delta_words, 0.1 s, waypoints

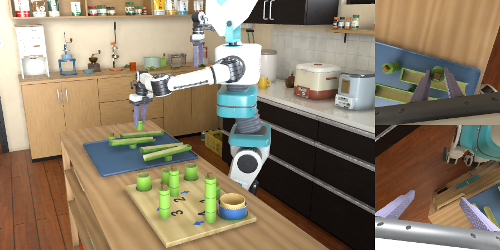R 61 282 2172, 0 100 0, -23 0 -97, 128. L -267 563 1900, -14 98 11, 65 0 76, 35. Base. Camera 656, 0 29 96, 100 1 0

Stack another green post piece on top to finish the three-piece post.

R right 0 L right 17 up 33 near 68 ccw 8 close 7 B500500500
